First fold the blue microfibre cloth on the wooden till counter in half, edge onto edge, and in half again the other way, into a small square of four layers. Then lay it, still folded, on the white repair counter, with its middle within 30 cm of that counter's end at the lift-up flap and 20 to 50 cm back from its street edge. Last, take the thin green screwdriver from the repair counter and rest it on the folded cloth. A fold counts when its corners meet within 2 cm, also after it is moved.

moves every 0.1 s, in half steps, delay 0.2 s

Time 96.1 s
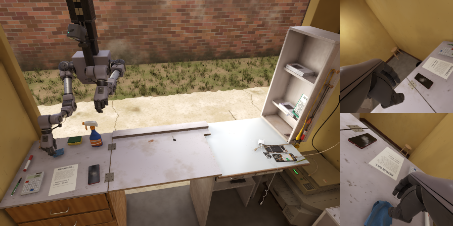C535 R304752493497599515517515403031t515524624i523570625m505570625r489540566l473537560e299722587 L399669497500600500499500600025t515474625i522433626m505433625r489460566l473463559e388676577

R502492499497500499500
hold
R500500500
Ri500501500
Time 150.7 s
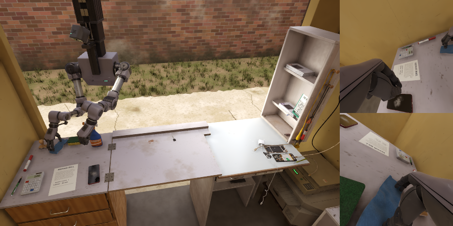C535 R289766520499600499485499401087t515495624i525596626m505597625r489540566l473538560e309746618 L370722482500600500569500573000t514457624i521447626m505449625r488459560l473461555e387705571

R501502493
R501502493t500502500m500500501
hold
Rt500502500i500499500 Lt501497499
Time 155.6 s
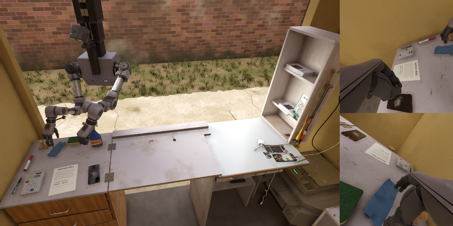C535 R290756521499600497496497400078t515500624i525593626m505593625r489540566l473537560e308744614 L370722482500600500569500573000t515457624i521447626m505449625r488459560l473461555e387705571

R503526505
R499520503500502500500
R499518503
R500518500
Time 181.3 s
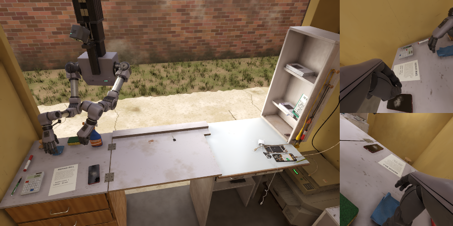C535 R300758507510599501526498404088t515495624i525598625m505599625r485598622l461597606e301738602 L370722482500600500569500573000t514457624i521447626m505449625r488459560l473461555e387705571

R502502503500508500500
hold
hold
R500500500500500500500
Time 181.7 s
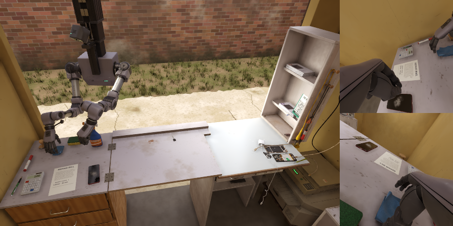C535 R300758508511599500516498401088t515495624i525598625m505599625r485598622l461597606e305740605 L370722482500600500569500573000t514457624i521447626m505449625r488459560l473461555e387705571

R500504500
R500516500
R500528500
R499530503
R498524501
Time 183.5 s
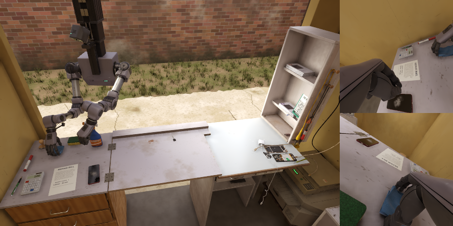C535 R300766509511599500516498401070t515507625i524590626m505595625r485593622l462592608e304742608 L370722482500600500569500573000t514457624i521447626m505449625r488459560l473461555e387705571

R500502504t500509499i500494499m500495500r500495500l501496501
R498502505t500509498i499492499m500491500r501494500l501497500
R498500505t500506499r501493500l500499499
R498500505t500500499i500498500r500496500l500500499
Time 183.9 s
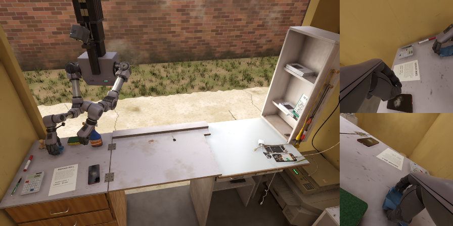C535 R300766510511599500516498401052t516519625i524582626m505589625r486588622l464584611e304742609 L370722482500600500569500573000t514457624i521447626m505449625r488459560l473461555e387705571

R500500504t500491500i500504500m500499500r500500499l499503499
Rt499486501i501507500m500502500r500503500l499505498
R501500502
Rm500502500
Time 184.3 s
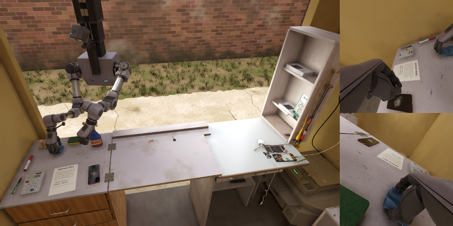C535 R299766511511599500516498401049t516518624i524581626m505583625r486583621l465580611e304743610 L370722482500600500569500573000t514457624i521447626m505449625r488459560l473461555e387705571

Rm500502500
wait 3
R499498498t500497499i500503500m500502500r500502500
R500498496r500503500l499505499
R502496495t500494500i501506500m500505500r499506500l498509497
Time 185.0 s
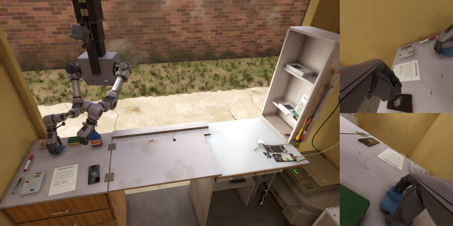C535 R300766511511599500516498401062t515509625i524585625m505586625r486585622l465582611e304743610 L370722482500600500569500573000t514457624i521447626m505449625r488459560l473461555e387705571

R502496495t500492500i501508500m500507500r499508500l498510497
R502498495t501492500i501508500m500508500r499508500l498510497
R500498496
R500496496t500497500
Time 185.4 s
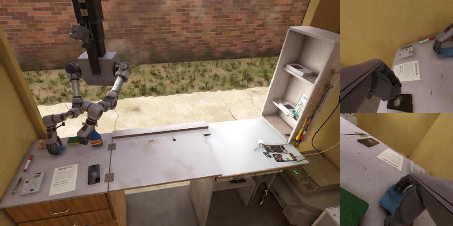C535 R300765510511599500516498401076t514501624i525593626m505593625r485593622l463589609e304742608 L370722482500600500569500573000t514457624i521447626m505449625r488459560l473461555e387705571

R502494495
R502488495
R501478497
R500470500
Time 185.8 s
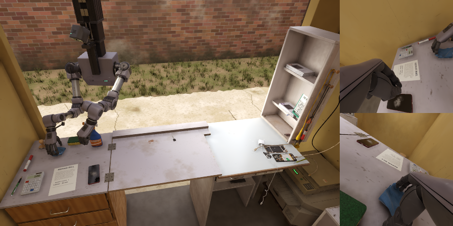C535 R300764509511599500516498401084t515497624i525596626m505596625r485597622l462593608e304741607 L370722482500600500569500573000t514457624i521447626m505449625r488459560l473461555e387705571

R500472500
R500484500
R500494500
hold
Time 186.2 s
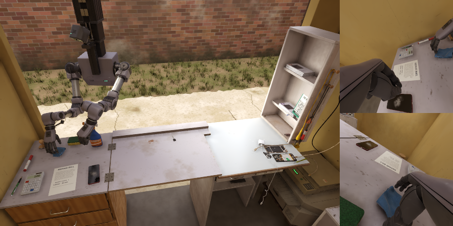C535 R300759509511599500516498401084t515497624i525596626m505596625r485597622l462593608e305740606 L370722482500600500569500573000t514457624i521447626m505449625r488459560l473461555e387705571

hold
R502500499504506500500t500502500i500499500m500498500r500499500l500498501
R503500498509514500500t500506500i500495500m500494500r500495500l501495502
R505500497516522500500t500509500i499492500m500491500r501492500
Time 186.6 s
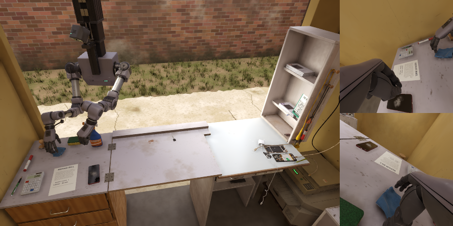C535 R300759509511599500516498401084t515497624i525596626m505596625r485597622l462593608e305740606 L370722482500600500569500573000t514457624i521447626m505449625r488459560l473461555e387705571

R506502499519526501500t500505500i499491500m500495500r500495500l501495501
R505502497519530501500t500505500i500496500m500495500r500495500
R504502500519530501500t500501500i500501500m500499500r500496500
R503502498516524500500t500507500i500499500m500498500
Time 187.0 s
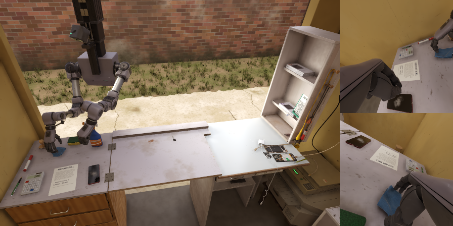C535 R301759509512599510496511401068t515505624i524587626m505588625r485589622l464586610e309737601 L370722482500600500569500573000t514457624i521447626m505449625r488459560l473461555e387705571

R502504499512518500500t500501500i500499500r500499500
R502510499507508501500t500503500r500499500
R503514501t500509500i500495500m500496500
R500514500500500500500t500499500i500499500m500499500
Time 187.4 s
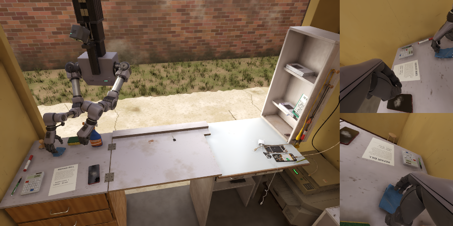C535 R302760509514598517484519403063t515509624i524587626m505587625r486586622l464586609e311735599 L370722482500600500569500573000t514457624i521447626m505449625r488459560l473461555e387705571

R500514500t500498500
Rt500495500i500501500
hold
R502500499
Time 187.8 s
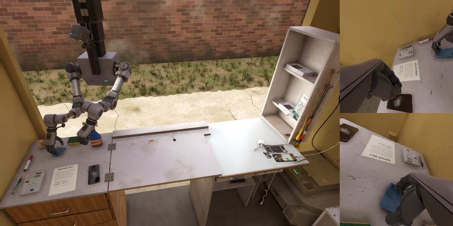C535 R302762509514597518483520403061t515509624i524585626m505585625r486586622l464586609e311735599 L370722482500600500569500573000t514457624i521447626m505449625r488459560l473461555e387705571

R505500497
R507500496
R506500494
R506500494
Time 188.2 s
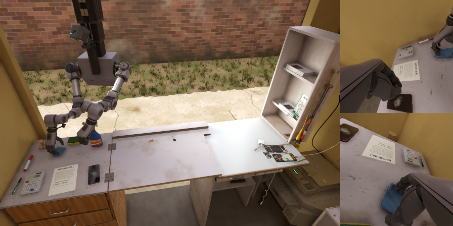C535 R303762508514597518484520403062t515509624i524585626m505585625r486586622l464586609e311735599 L370722482500600500569500573000t514457624i521447626m505449625r488459560l473461555e387705571

R507500496
hold
hold
hold
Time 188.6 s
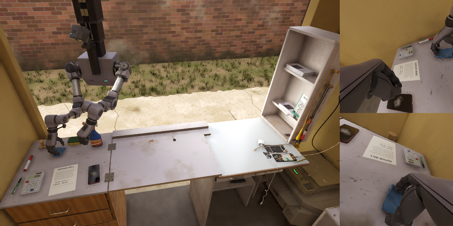C535 R304762507514597518483520403062t515509625i524585626m505585625r486586622l464586609e312734599 L370722482500600500569500573000t514457624i521447626m505449625r488459560l473461555e387705571

R495496503 Li500504499
R491494505
R488496507
R488498507 Li500503499
R491502508
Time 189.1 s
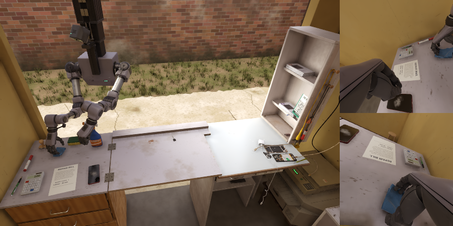C535 R303762508514597518483520403062t515509625i524585626m505585625r486586622l464586609e311735599 L370722482500600500569500573000t514457624i521448626m505449625r488459560l473461555e387705571

R494506506
R497510504
R500510500
hold
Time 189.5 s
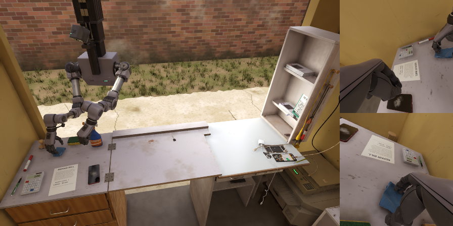C535 R301762509514597518483520403062t515509624i524585626m505585625r486586622l464586609e310736600 L370722482500600500569500573000t514457624i521448626m505449625r488459560l473461555e387705571

hold
R502500499
R505500497
R506500494
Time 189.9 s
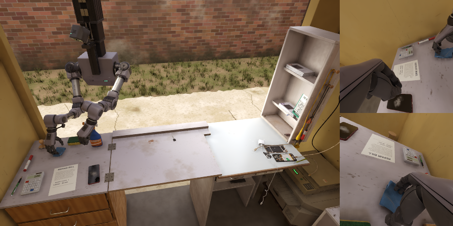C535 R301763509514597518483520403062t515509625i524585626m505585625r486586622l464586609e310736600 L370722482500600500569500573000t514457624i521448626m505449625r488459560l473461555e387705571

R506500494
R507500496
R507500496
hold
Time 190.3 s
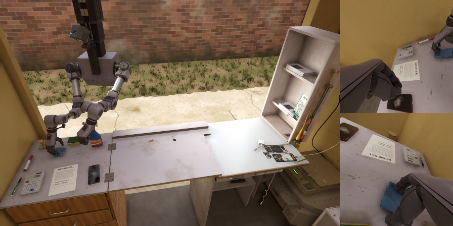C535 R302763508514597518483520403062t515509624i524585626m505585625r486586622l464586609e311735599 L370722482500600500569500573000t514457624i521448626m505449625r488459560l473461555e387705571

hold
R500500500
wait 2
R500492500
R500484500t500501500i500499500m500498500r500498500l500498500
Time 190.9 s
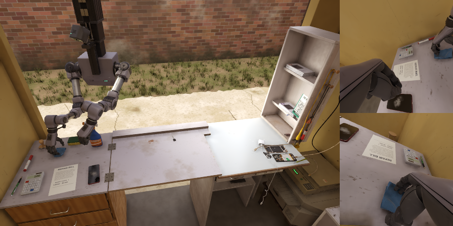C535 R303763508514597518483520403062t515509624i524585626m505585625r486586622l464586609e312735599 L370722482500600500569500573000t514457624i521448626m505449625r488459560l473461555e387705571

R499480498500496500500t500505500i500495500m500495500r500495500l501495500
R498484497498490501500t500508500i499492500m500492500r501492500l502492500 Li500502499
R496486493496482500500t500511500i499490500m500490500r501490500l502491500
R495490491494474501500t500511500i499489500m500489500r501489500l502490500
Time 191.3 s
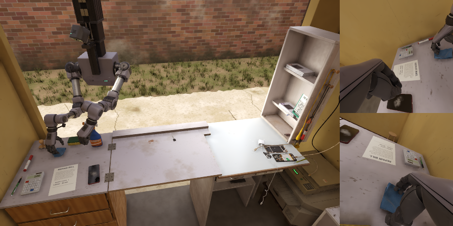C535 R303761508514597518484520403059t515510625i524584626m505583625r486584622l464583610e312734598 L370722482500600500569500573000t514457624i521448626m505449625r488459560l473461555e387705571

R493490488492468502500t500501500i500498500m500499500r501494500l501495500
R493492488490466503500t501507499i500495499m500498500r500495500l501496500
R492490486490464503500t500501500i500497500m500498500r500498500l500499500
R493490488490464503500t500504500m500495500l500498500
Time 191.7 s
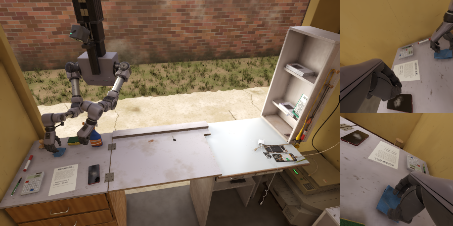C535 R302758506509598515504515401038t515520625i523573626m505574625r487571622l467572610e308733596 L370722482500600500569500573000t514457624i521447626m505449625r488459560l473461555e387705571

R493490488492464502500t500505499i500497499m500498499
R493492488491464500500t500501500i500499500m500499500
R493492488491464500500
R493490488490464503500i500501501 Li500503499
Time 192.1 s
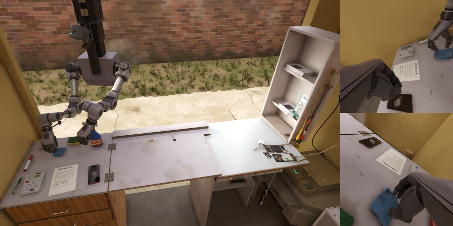C535 R300756503503599511530509405028t515526624i522568625m505570625r487570622l467570610e303732594 L370722482500600500569500573000t514457624i521447626m505449625r488459560l473461555e387705571

R493490488490464503500
R493490488492464502500
R493490488492464502500
R493492488492468502500
